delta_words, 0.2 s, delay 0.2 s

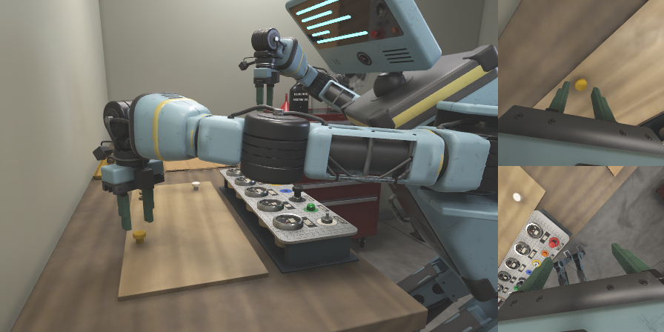R 53 75 1155, 0 100 0, 31 0 95, 110. L -229 273 656, 0 100 2, 63 -1 77, 41. Base. Camera 1152, 0 24 97, 100 0 0

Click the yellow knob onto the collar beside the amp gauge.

R right 0 L right 1 down 13 near 1 tipnear 1 B500500500
